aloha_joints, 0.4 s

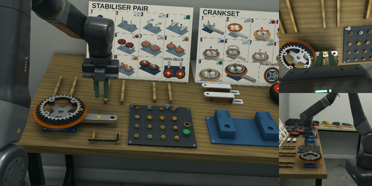R joints 22 35 93 0 52 -15, 463 -232 98, 0 0 -100, -12 -99 0, 17. Torso joints 478. Base. Camera -441 -231 737, 81 -11 -57, -10 -99 5
[0.380, 0.608, 1.623, -0.004, 0.904, -0.262, 0.16, 0.478, 0.000, 0.000, 0.000]

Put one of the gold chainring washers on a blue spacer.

[0.157, 0.557, 1.709, 0.002, 0.870, -0.043, 0.12, 0.478, 0.000, 0.000, 0.000]
